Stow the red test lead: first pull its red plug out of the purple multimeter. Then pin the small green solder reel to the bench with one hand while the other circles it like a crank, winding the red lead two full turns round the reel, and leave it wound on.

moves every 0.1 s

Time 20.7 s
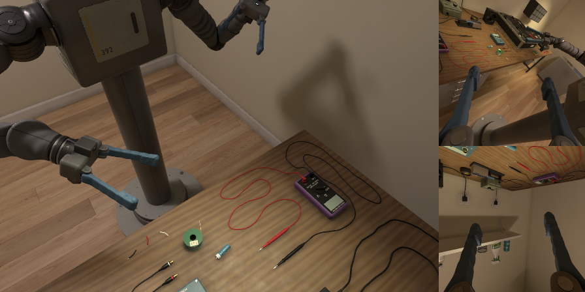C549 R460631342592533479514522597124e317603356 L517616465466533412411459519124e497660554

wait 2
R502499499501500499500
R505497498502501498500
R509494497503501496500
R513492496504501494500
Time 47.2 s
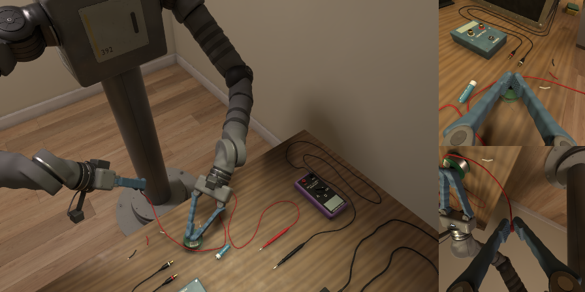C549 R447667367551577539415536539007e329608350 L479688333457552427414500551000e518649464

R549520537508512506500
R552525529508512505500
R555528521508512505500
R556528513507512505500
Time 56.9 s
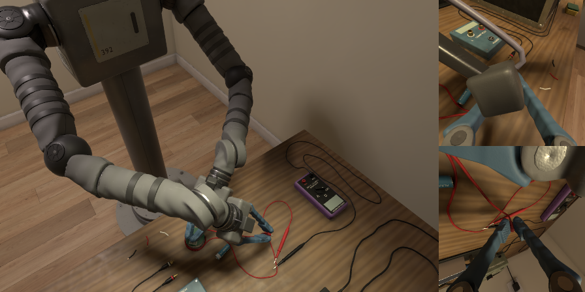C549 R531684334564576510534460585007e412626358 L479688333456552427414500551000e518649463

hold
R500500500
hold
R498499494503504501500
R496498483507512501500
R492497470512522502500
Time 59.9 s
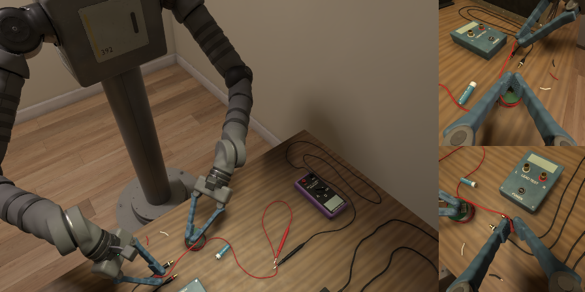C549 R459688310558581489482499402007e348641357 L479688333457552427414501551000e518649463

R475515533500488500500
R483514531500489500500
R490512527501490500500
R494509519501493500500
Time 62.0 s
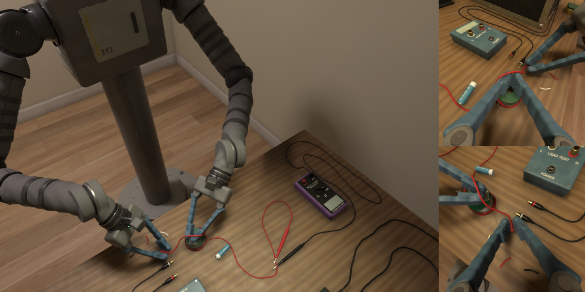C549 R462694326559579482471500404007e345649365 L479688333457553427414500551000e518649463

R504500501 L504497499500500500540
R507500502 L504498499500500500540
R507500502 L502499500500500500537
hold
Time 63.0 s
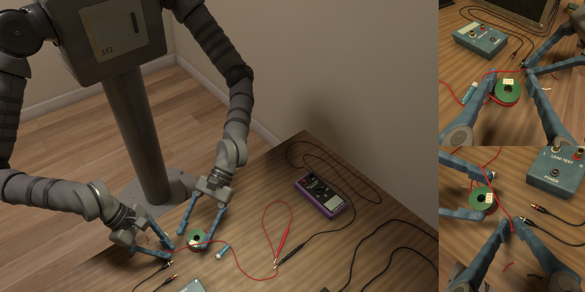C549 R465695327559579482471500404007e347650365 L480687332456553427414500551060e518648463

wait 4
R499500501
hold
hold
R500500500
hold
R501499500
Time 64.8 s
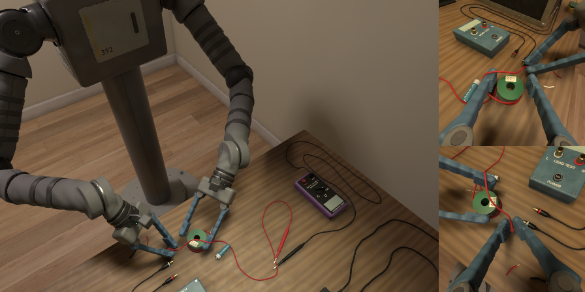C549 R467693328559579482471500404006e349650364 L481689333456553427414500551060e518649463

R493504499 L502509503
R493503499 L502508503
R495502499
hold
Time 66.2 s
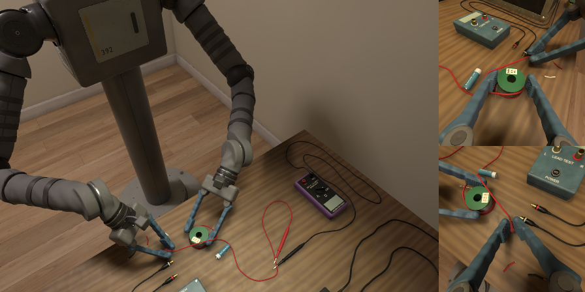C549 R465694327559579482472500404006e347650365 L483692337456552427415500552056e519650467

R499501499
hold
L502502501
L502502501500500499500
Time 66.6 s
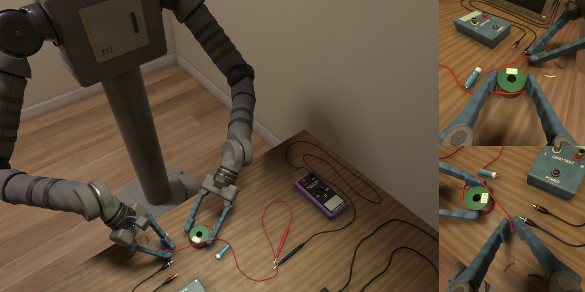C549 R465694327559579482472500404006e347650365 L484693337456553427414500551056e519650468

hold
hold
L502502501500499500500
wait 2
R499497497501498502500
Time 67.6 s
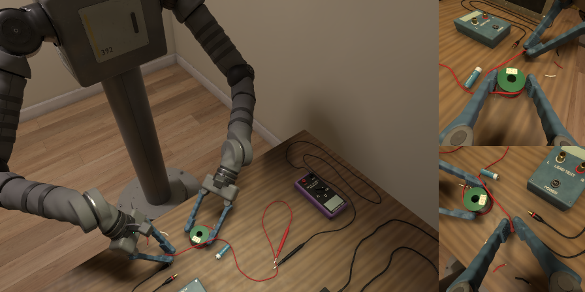C549 R466693323558581492487500401006e351646360 L484693337456553427414500551056e520650468

R515499472500477500500
R518499473500478500500
R517500477500480499500
R513500485500487499500
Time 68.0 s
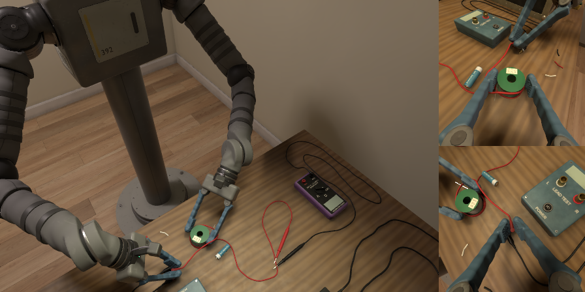C549 R472692314558581508513501401006e362640354 L484693338457553427414500551056e520650468

hold
R502500498499498500500
hold
hold
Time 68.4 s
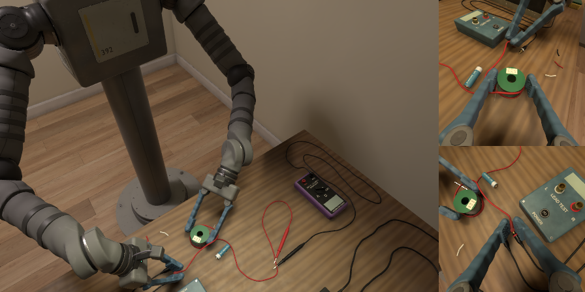C549 R473692313558581509516500401006e365639353 L484693338457553427414500551056e520650468

R498500499500501500500
R495500499
R493499498500502500500
R493500498
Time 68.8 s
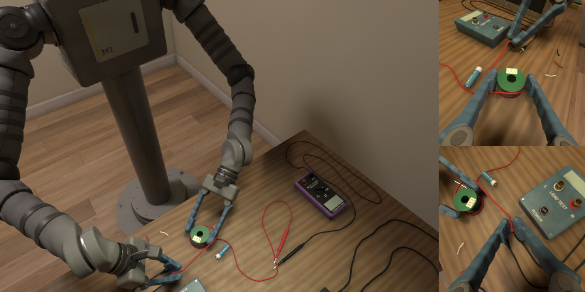C549 R471692313558581509515500401006e364639353 L484693338457553427414500551056e520650468

R493500497
R493500497500502500500
R492500496
R491500496
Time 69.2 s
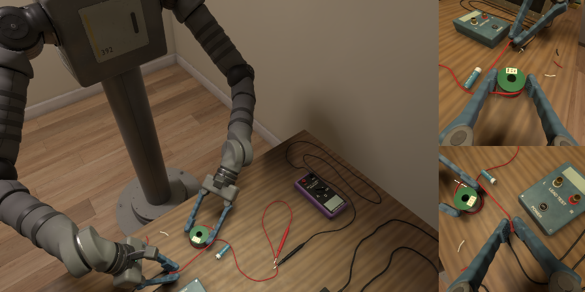C549 R470692312559581508514500401007e362639354 L483693337456553427415500552056e519650468

hold
hold
hold
R500500499
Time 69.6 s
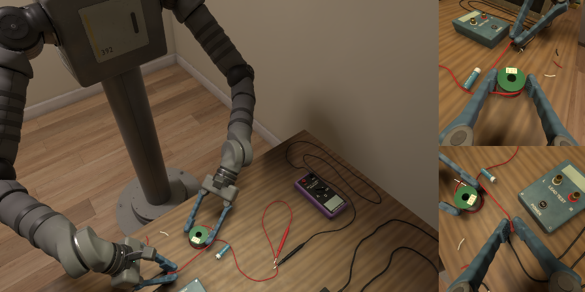C549 R469692312559581508514500401007e361639354 L483693337456553428415501552056e519650467

R502500501 L503501501500499500510
R502499502 L503501501500499500505
R501499501500501500500 L503500501
hold
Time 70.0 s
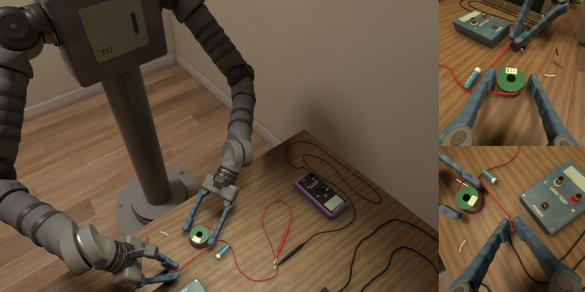C549 R470692313559581508513500401007e361640354 L483693337456553427415501552066e519650468

hold
hold
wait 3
L501498500
L501496499
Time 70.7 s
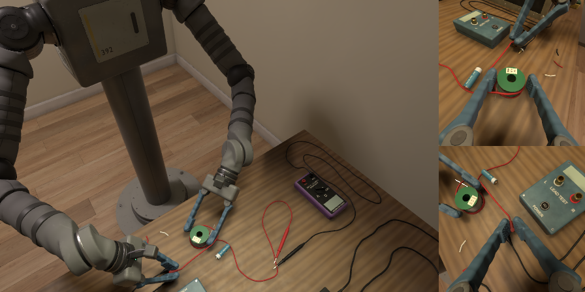C549 R470692313559581508513500401007e361640354 L484693337456553427415501552061e520650468

L500494499
L500493498
L499493498
L499493498
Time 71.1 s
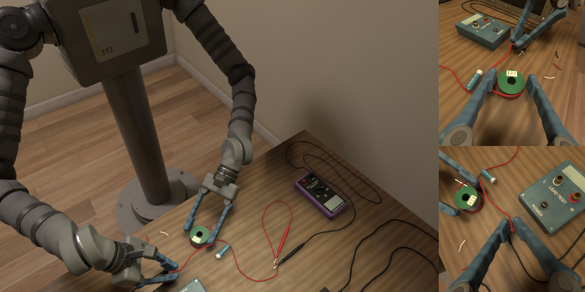C549 R469692313559581507513500401007e361640354 L484690337457553427414501552061e520649467

L498495498
L499497499
hold
hold
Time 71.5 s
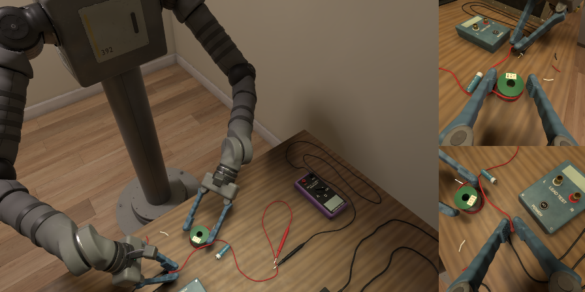C549 R469692313559581507513500401007e361640354 L483689337456553427414501552061e520649467

L500500500496500503500
R499500499 L500501499492500505500
L500502499490500507500
R498500498 L500501499489500507490
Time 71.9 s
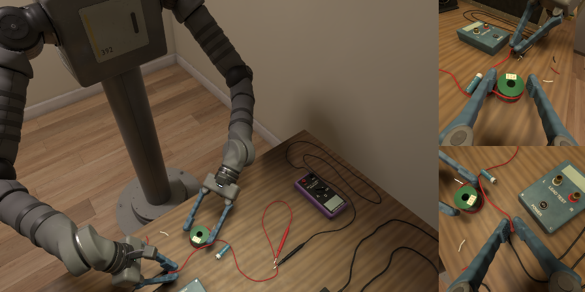C549 R469692313559581507513500401007e361640354 L483689336453544423414500552061e518652469

R498500499 L500501499488500507500
R498500499 L500501499489499506500
R498500499 L501501499492499504500
R498500498
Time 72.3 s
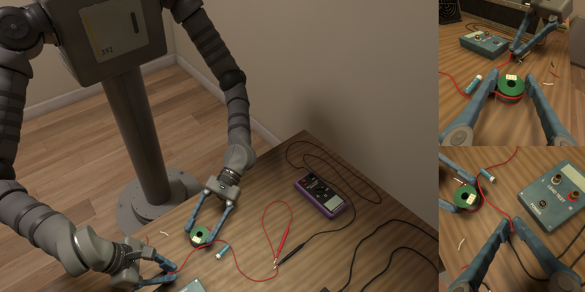C549 R468692312559581507513500401007e361639354 L483690336451532419414500551053e513658472

R497500498 L500500500
hold
L500500500500500500500
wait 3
R496500499
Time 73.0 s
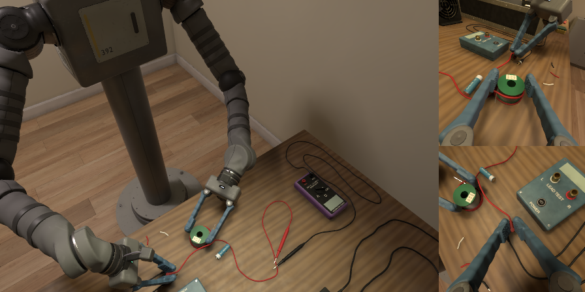C549 R468692312559581507513500401007e360639354 L484690336451531418414500551053e512659472

R492500499
R487501500500501500500
R485501503500502500500
R482501508
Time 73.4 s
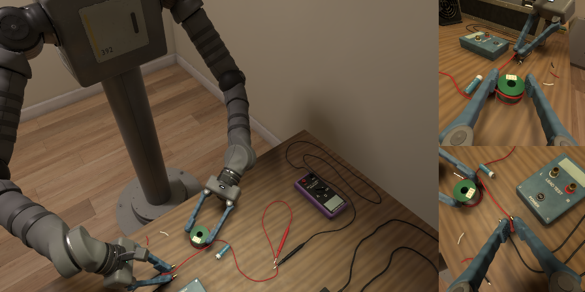C549 R464692312559581507512500401007e357639354 L484690336451531418414500551053e512659472

R481500513500503500500
R481500518500503500500
R484500520500503500500
R487502520500503501500
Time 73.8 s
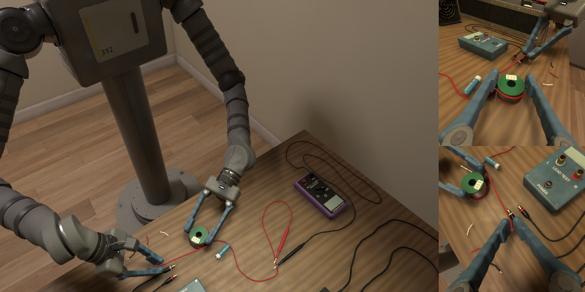C549 R459692318559581504508500400007e348640357 L483690336451531419415500552052e512659472

R489504519
R491505517501502500500
R493505513
R495505509
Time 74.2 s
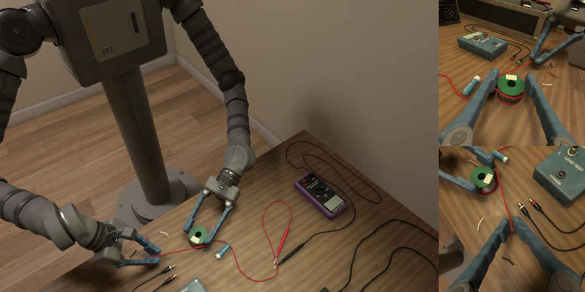C549 R456694324559580503506500400007e343641359 L483690336450531419415500552052e512659472

R496504505500500501500
hold
hold
hold
R501501500
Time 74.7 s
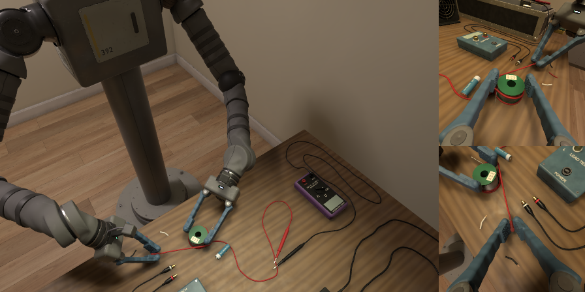C549 R456694326559581503506500400006e342642360 L482690336450531419415500552052e512659472

R503501500 L504500500500499500505
hold
R501500500
R500500500
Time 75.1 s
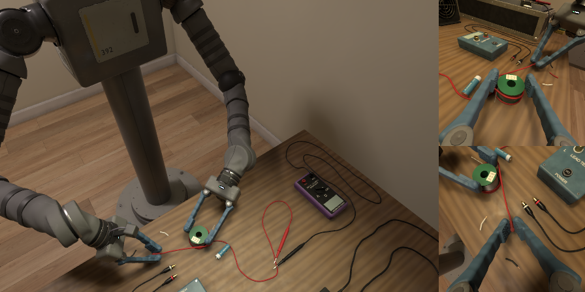C549 R457695326559581503506500400006e343642360 L483689336450531419415500552057e512659472

hold
hold
hold
R501501500
L502501500
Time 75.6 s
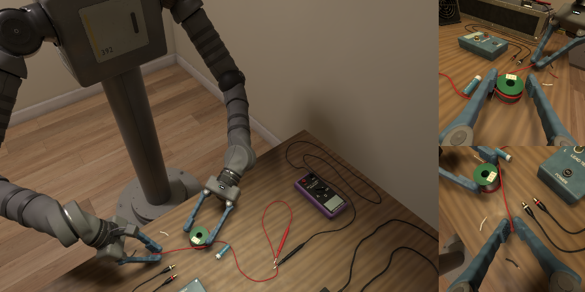C549 R457695326559581503506500400006e343642360 L483689336450531419415500552057e512659472

R501501500 L502502501
L501504501
L501505500
R500500500 L501506500
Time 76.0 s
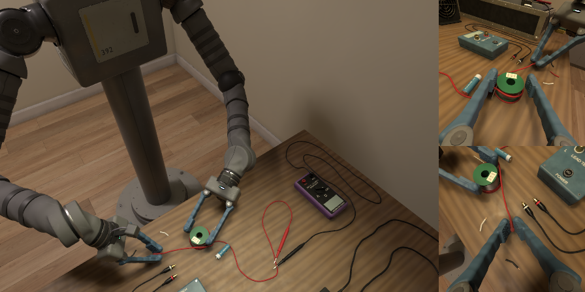C549 R457695326559581503506500400006e344642360 L483691336451531419414500552057e512659472

L501505500
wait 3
R500500500500500500515
hold
hold
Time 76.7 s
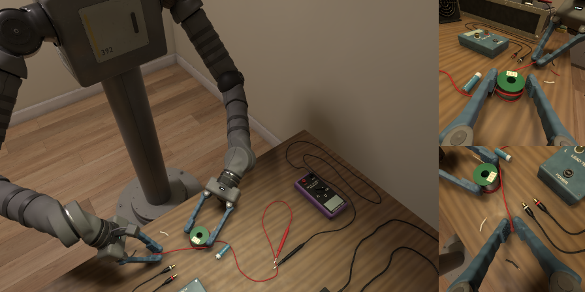C549 R457695326559581503506500400006e344642360 L483692336451531419414500552057e511659472

hold
hold
L500500500
hold
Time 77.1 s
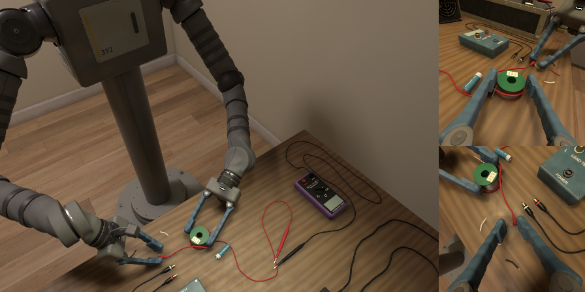C549 R457695326559581503506500400022e344642360 L483692336451531418414500552057e511659472

hold
R500500500500500500514
hold
hold
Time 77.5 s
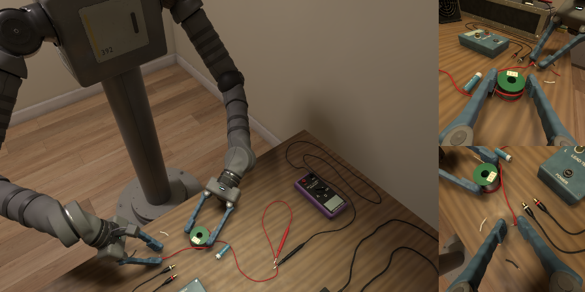C549 R457695326559581503506500400024e344642360 L483692336451531418414500552057e511659472

hold
hold
hold
R499495500
R496486500
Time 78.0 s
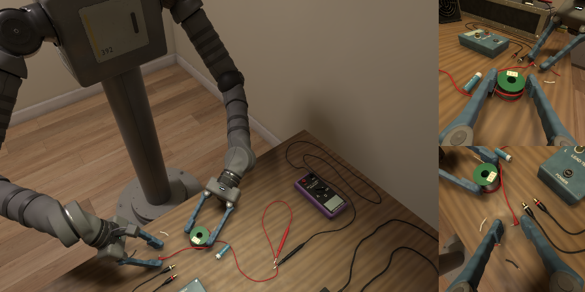C549 R457695326559581503506500400036e344642360 L483692336451531418414500552057e511659472

R492473500500500500503
R488462499
R486454499500500500508
R483450499
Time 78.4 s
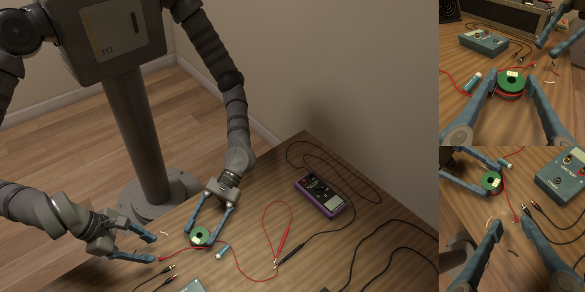C549 R453683326559581503505500400043e339637358 L483692336451531419414500552057e511659472

R482451499500500500504
R483456499
R486462499501500500503
R488468499
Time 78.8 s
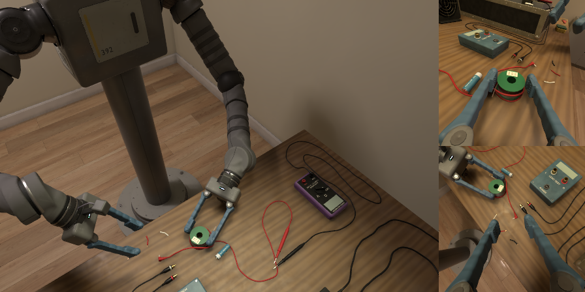C549 R448667325559581502505499400050e334629355 L483692336451531419414500552057e511659472

R491477500
hold
hold
R500500500
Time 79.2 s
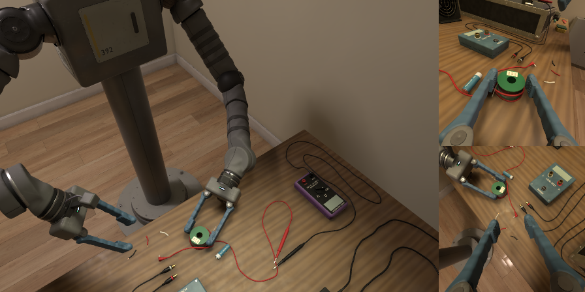C549 R445661325559581503505500400050e332626355 L483692336451531418414500552057e511659472

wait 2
L500500500500500500504
hold
L500499500
L500498500501500499500
L500497500502500498500
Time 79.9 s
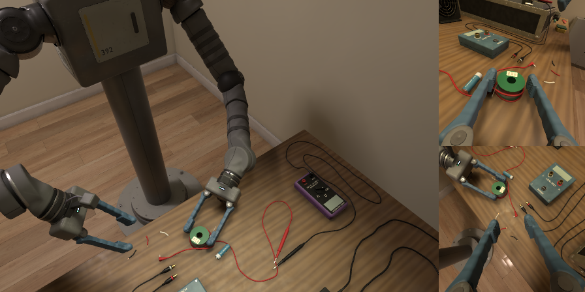C549 R445661325559581503505500400050e332626355 L483691336451531419414500552061e511659472

L501496500503500498500
L501496500503500498500
L500495500
L500495500502500499500
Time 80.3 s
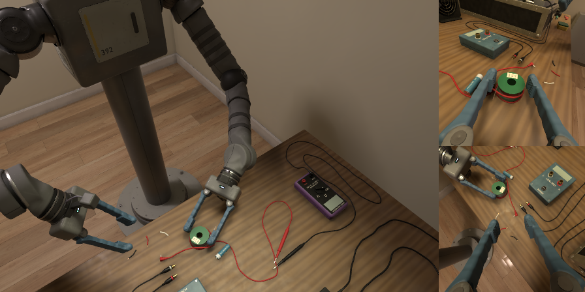C549 R445661325559581503505500400050e332626355 L484690336452535419414500551061e514657471

L500496500503500499500
L500496500
hold
hold
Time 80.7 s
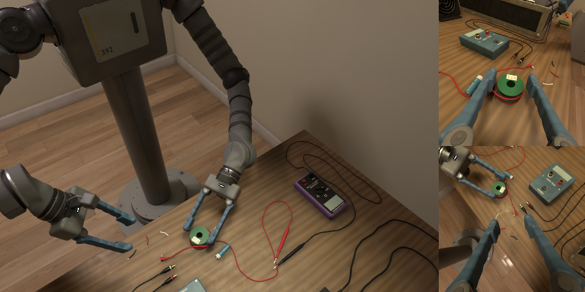C549 R445661325559581503505500400050e332626355 L484689336452537420414500551061e516656471

hold
R501501500496494499500 L500501500
R502503500491488498496 L500501500499500500500
R504505500486481498500 L500502499
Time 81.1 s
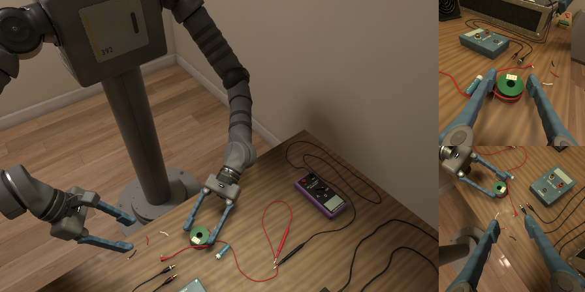C549 R446662325559581503511496401050e332625355 L484689336452537420414500551061e516656471

R505506500482476497493 L500502499498500501500
R507507499479471496500 L500502499498500501500
R507508500477468496493 L500502499498500501490
R507508499475467496500
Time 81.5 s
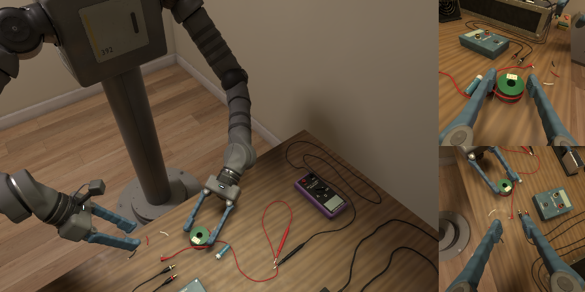C549 R448664325561579504541473413040e332625354 L484689336452535420414500551061e514657471

R507508500475467496497
R507508500475466495500
R506509500475466495497
R506509500475466496500
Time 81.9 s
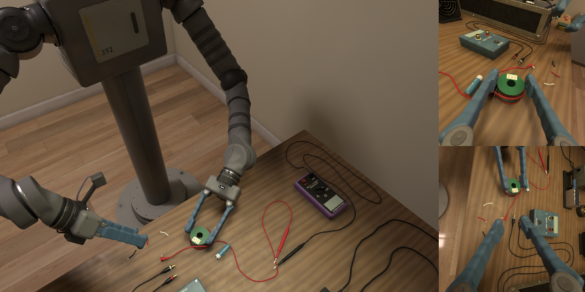C549 R450667325563578506568448448034e333625354 L484690336452534419414500551053e514657471

R506509500475467496497
R507508500476467496500
R506509500476467496500
R507511500475467495500
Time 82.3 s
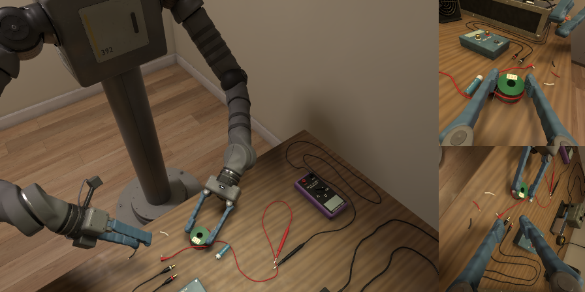C549 R452670325563577508577437496031e335625353 L484690336452534419414500551053e514657471

R508513500474467494495
R508513499473468493500
R508513500473468493500
R508514500473469493500
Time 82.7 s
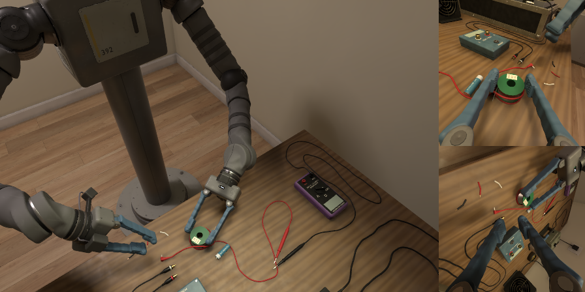C549 R455675325565575510565438545026e336626353 L484690336452534419414500551053e514657471

R508515500473468493496
R508515500473468492500
R507515499474468492500
R507515500474469493500
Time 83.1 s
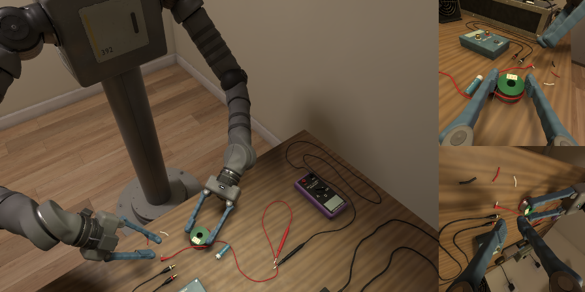C549 R458680325568573512535455582022e338628353 L484690336452534419414500551053e514657471

R507514500474470493496
R507513500475472493500
R506512500478474494500
R504511500481478495500
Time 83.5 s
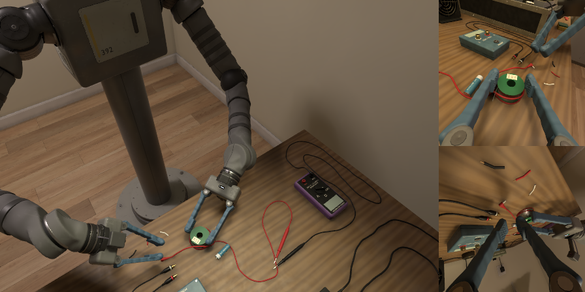C549 R460685325569571514500481598018e341630353 L484690336452534419414500551053e514657471

R504508500484481496500
R503507500487485497500
R503506500491488498500
R501504500495493499500
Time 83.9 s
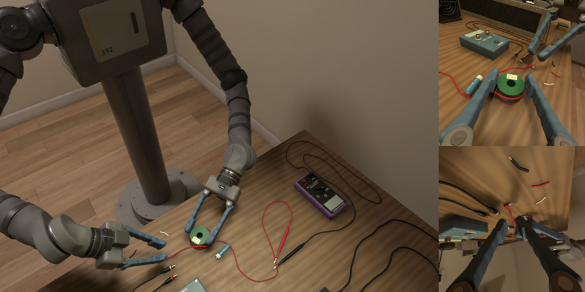C549 R461687325569571516480498598018e343631353 L484690336452534419414500551053e514657471

R500502500498497499500
hold
hold
hold
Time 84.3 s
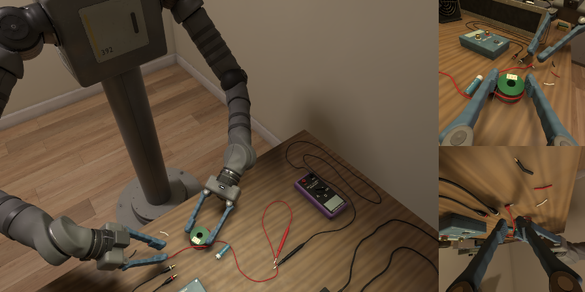C549 R462688325569571517477500597018e343631353 L484690336452534419414500551053e514657471

R503506501
R505512501
R508517502
R508518501
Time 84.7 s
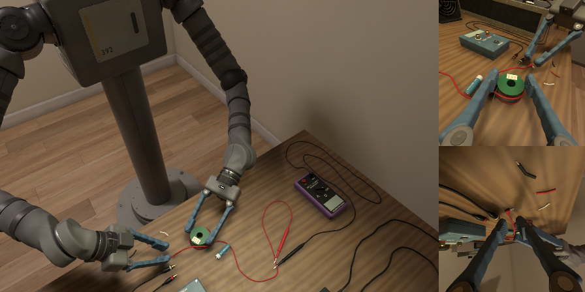C549 R463692325569571517477499597018e345633353 L484690336452534419414500551053e514657471

R507515501
R505511501
R503506500
R501503500
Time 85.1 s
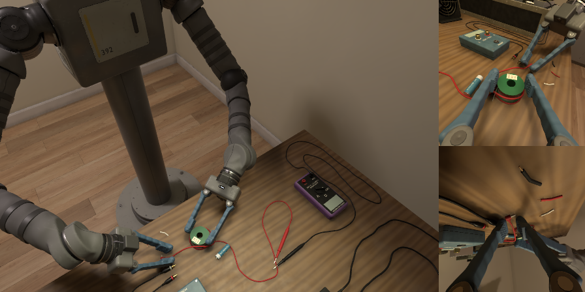C549 R465695325569571517477500597018e348635354 L484690336452534419414500551053e514657471

hold
R500501500499500500483
hold
hold
hold
